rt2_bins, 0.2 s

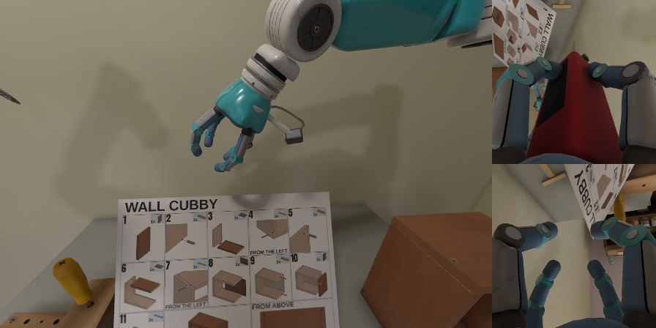R 444 -126 359, 37 44 -82, -18 90 40, 46, tips 0 -30 123, 30 0 123, 0 30 124, -29 0 123. L 445 169 563, 37 -44 -82, 76 65 0, 35, tips 0 24 122, 24 0 123, 0 -24 122, -24 0 122. Base. Head -27 24. Camera 161 -42 469, 81 -42 -41, -46 -89 0

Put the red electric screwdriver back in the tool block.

0 127 128 129 128 128 128 161 128 128 128 128 128 128 128 128 128 128 128 128 127 129 129 128 128 128 214 128 128 128 128 128 128 128 128 128 128 128 128 128 128 128 71 142
